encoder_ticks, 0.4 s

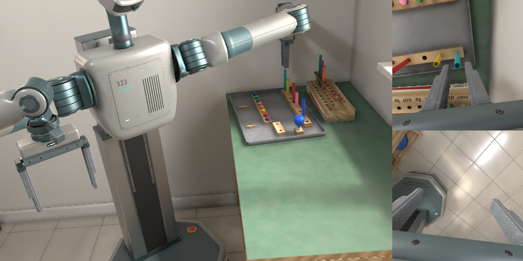R joints 101 68 -77 131 -71 105 -114, 413 -343 288, 0 0 -100, 0 -100 0, 128. L joints 116 71 75 78 80 83 92, -103 853 166, 0 0 -100, -88 47 0, 27. Torso joints 671. Base. Camera 1252 -414 833, -78 42 -48, 52 84 -12
3201,2827,1175,3544,1245,3240,752,128,3369,2853,2898,2937,2956,2989,3098,27,671,0,0,2048

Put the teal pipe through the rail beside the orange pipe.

3201,2827,1175,3544,1245,3241,752,128,3368,2855,2916,2940,2953,2972,3096,27,671,0,0,2048
